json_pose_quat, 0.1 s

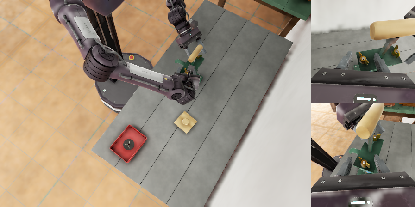R 521 -54 1015, -35 75 -56, 91 42 1, 60. L 523 51 1014, 79 -24 -56, -29 -96 0, 60. Base. Camera 697 -558 1974, -20 28 -94, 83 56 -1
{"right": {"position": [0.521, -0.054, 1.015], "rotation": [0.395, -0.473, -0.745, -0.254], "gripper": 0.060}, "left": {"position": [0.523, 0.051, 1.014], "rotation": [0.066, 0.874, -0.129, 0.463], "gripper": 0.060}, "base": [0.000, 0.000, 0.000]}

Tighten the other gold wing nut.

{"right": {"position": [0.522, -0.054, 1.015], "rotation": [0.395, -0.473, -0.745, -0.255], "gripper": 0.020}, "left": {"gripper": 0.020}}
